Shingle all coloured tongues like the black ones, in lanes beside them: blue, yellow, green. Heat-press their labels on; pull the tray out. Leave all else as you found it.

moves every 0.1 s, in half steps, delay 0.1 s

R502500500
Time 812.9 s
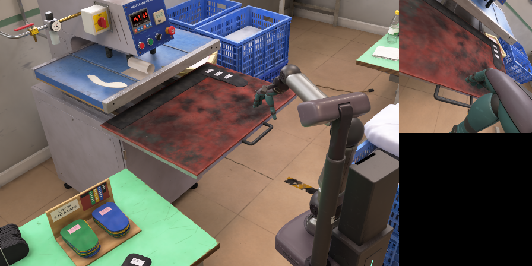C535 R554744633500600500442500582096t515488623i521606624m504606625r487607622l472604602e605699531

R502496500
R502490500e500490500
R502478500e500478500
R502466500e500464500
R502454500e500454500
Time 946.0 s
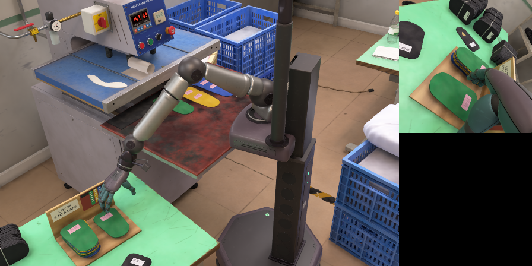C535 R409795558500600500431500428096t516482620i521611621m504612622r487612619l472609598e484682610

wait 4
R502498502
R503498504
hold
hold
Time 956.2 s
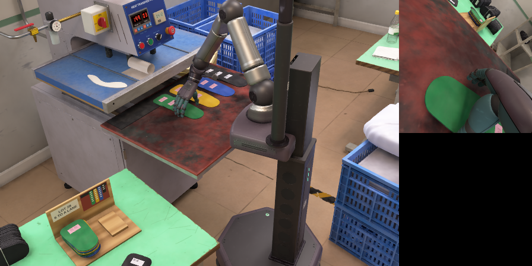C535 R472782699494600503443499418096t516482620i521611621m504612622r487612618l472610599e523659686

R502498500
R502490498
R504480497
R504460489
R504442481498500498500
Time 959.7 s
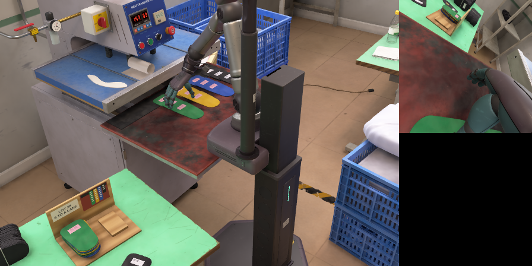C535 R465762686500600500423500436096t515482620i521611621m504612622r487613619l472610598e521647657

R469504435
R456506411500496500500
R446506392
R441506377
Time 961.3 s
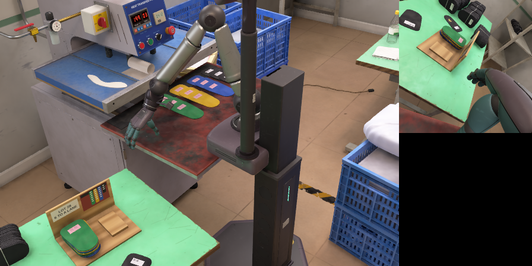C535 R428767616501600500427500432096t515482620i521611621m504612622r487613619l472610598e503648643

R437508370500498502500
R437508370
R435508370500496502500
R435506370
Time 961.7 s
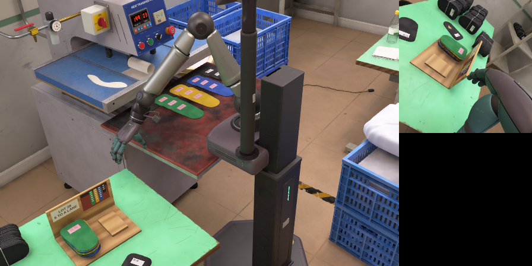C535 R417769596501600500428501431096t515482620i521611621m504612622r487613619l472610598e492652634

R437506370
R437506370500496500500
R437508370e457546394
R435508370e460552392
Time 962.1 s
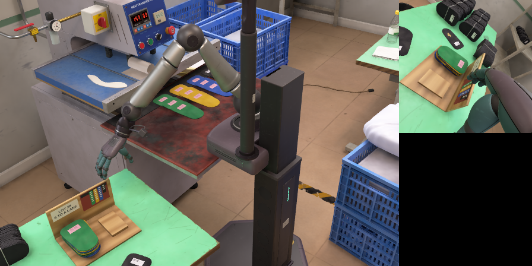C535 R406770575501600500429501430096t515482620i521611621m504612622r487613619l472610598e483658620

R437508370498498502500e466558391
R437508370498498502500e467564394
R438516372498496502500
R439528380
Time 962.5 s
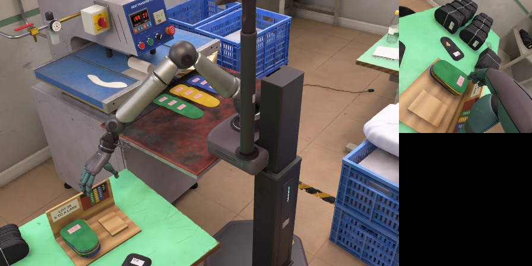C535 R395772554501600500430501429096t515482620i521611621m504612622r487613619l472610598e477666603

R451556406500496502500
R465580436
R479584467
R489574488498498502500
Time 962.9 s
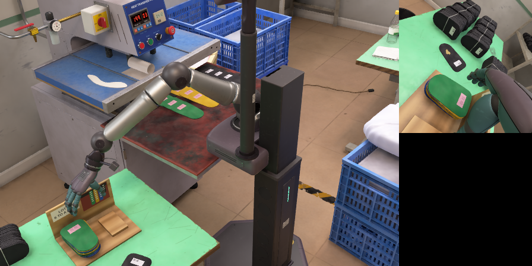C535 R386779537501600500431501427096t515482620i521611621m504612622r487613619l472610598e471680591

R498546498
hold
R502506502
hold
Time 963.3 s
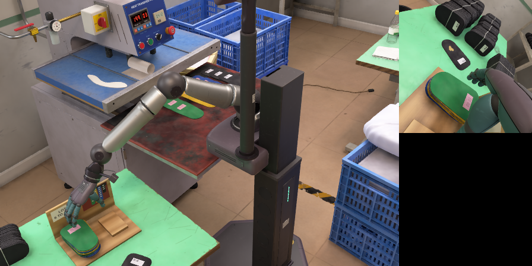C535 R384789536500600500432500427096t515482620i521611621m504612622r487613619l472610598e467687590

hold
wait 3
R505498503
hold
hold
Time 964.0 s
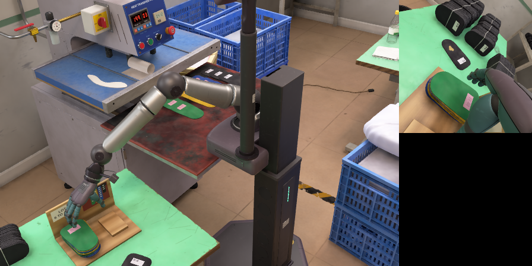C535 R385789536500600500432500427096t515482620i521611621m504612622r487613619l472610598e466687590

hold
hold
R494508491
R483520477
R467540458498498502500
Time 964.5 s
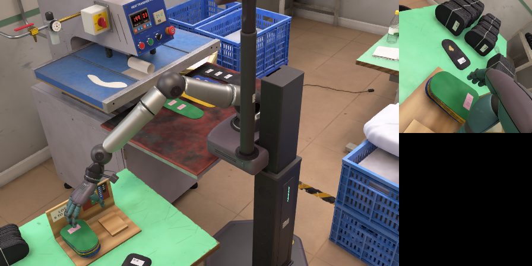C535 R384790535500600500432500427096t515482620i521611621m504612622r487613619l472610598e466687590

R456556445
R459568449
R472570461496500503500
R486558478
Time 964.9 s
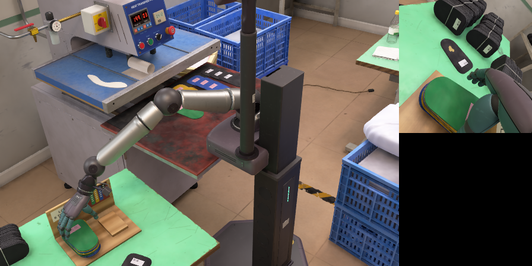C535 R377799528499600499433499426096t515482620i521611621m504612622r487613619l472610598e463700585

R494540491496500503500
R500520498
hold
hold
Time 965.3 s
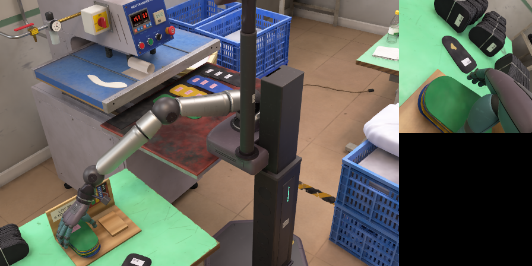C535 R376805526498600498433497426096t515482620i521611621m504612622r487613619l472610598e461709584

hold
hold
Rt500512505i500491505m500488503r500488503l500487508
Ri500490505
Rt500512503i500488503m500489502r500490502
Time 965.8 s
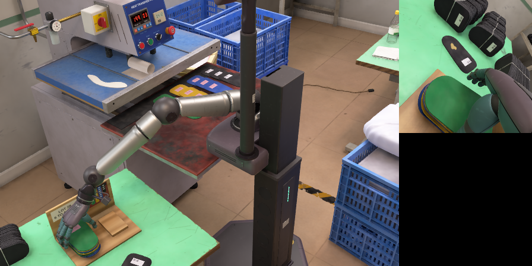C535 R376806526498600498433497426096t515483621i521610622m504610623r487610619l472607600e461709584

Rt500509501i500489501m500488501r500487501l500491504
Rt500495498i500489499m500488500r500487500l500490503
Ri500501500m500501500r500496500l500498501
Rt500499500i500502501m500503500l500503499
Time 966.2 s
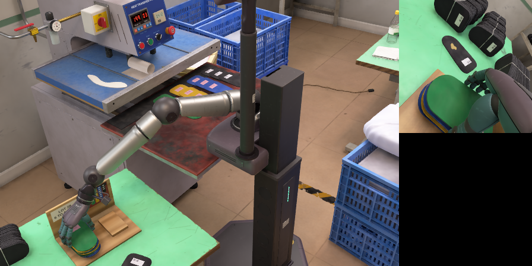C535 R376806526498600498433497426089t515491623i521595625m504595625r487593622l472592608e461709584

hold
Rt500509503i500493500m500494500r500499500l501496501
Rr500499500
Rt500511501i500497499m500491500r500489500l500492501
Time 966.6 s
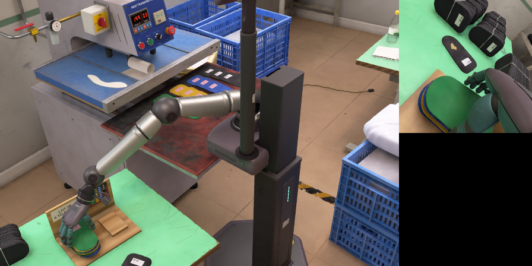C535 R376806526498600498433497426091t515490623i521596626m504597625r487594621l472593608e461709584

Rt500507501i500502500m500501500r500498500l500503499
Rt500508502
Rt499507502i499499501r500505500
Rm500497500r500503500
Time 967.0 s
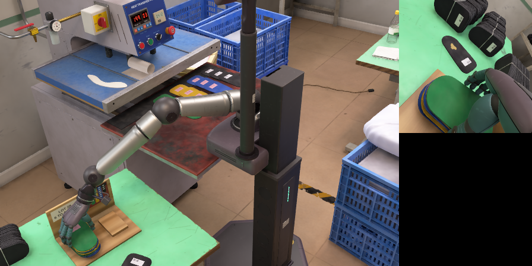C535 R376805526498600498433497426089t516493624i521597625m504596625r487590621l472592608e461709584

Rt499505501r500501500
R502498500
R504494499
R504486499
R506476499
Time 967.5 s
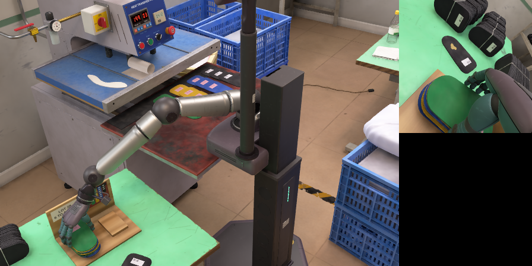C535 R376805525498600498433497426088t515493624i521596626m504597625r487592621l473593608e461709584

R506470499
R506468499i501500500m500500499r500499500
R506472499
R504480499t500502500i500501500m500499500
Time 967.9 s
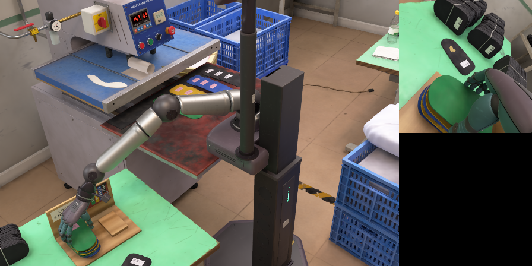C535 R376802525498600498433497426083t515496625i521594626m504595625r487592621l473593608e462706584

Rr500499500
hold
hold
R505506503500498500500i500499500m500498500
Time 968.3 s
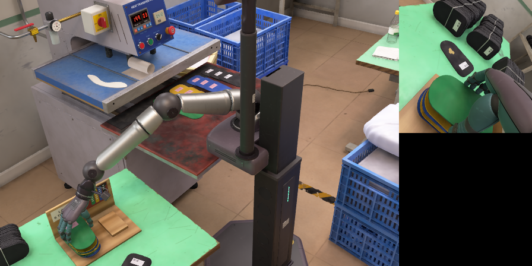C535 R377799525498600498433497426083t515497625i521595626m504596625r487591621l473593608e462704584

R505512507500496500500
R506522511500494500500l500499500
R506524511500494500500
R505522507500492500500
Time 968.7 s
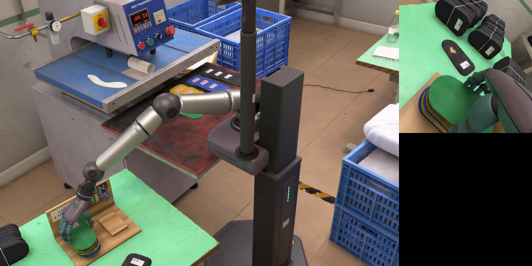C535 R377801526498600498434497425083t515497625i521594626m504595625r487591621l473593608e461705585

R505516505
hold
R502504502500498500500
Rt500502500
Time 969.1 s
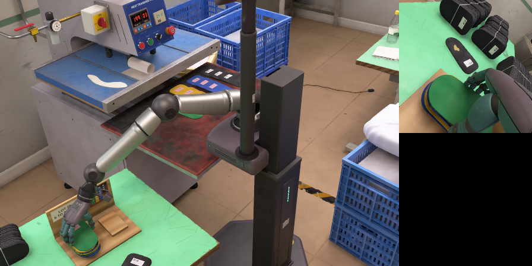C535 R377804527498600498437497423083t515497625i521595626m504595625r487591621l473592608e460707587

hold
Rr500499500
Rt500503501i500499500l500500501
Rt500501500m500499500
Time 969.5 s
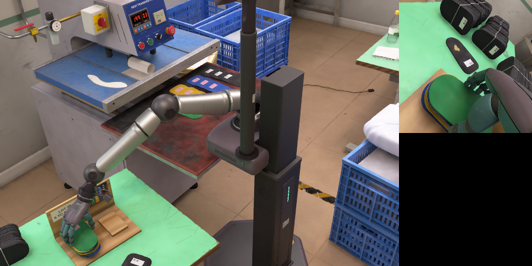C535 R377805527498600498437497422083t515497625i521595626m504596625r487591621l473592608e460707587

Rt500499500i500501500m500499500r500501500
Rt500498500i500503500m500502500r500503500l500502499
Rt500496500i500505500m500505500r500505500l500504498
Rt500491498i500509498m500513499r500517500l500512494
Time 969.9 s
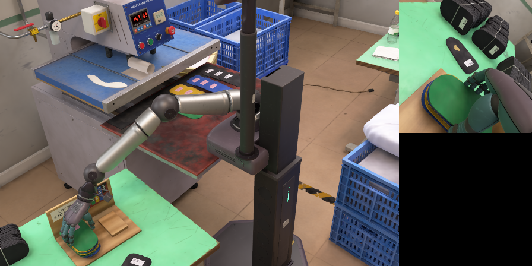C535 R377805527498600498437497422085t515496625i521596626m504596625r487591621l473592608e460707587

Rt500488495i500516494m500518496r500520497l500517490
Ri501517493m500512497l499513492
Rt500494497i501513494m500504498
Rt500497499i500501499
